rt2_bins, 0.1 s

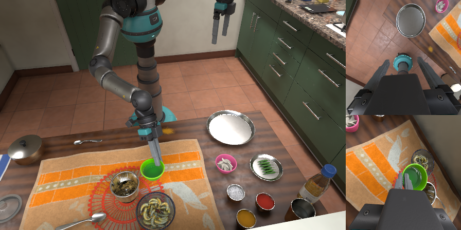R 502 -529 127, 46 -27 -84, 1 -95 31, 4. L 460 -47 399, 0 0 -100, 0 -100 0, 80. Camera 828 -889 815, -42 59 -69, 82 58 -1

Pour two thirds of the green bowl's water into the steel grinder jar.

0 126 122 130 130 127 128 240 128 128 128 128 128 128 0
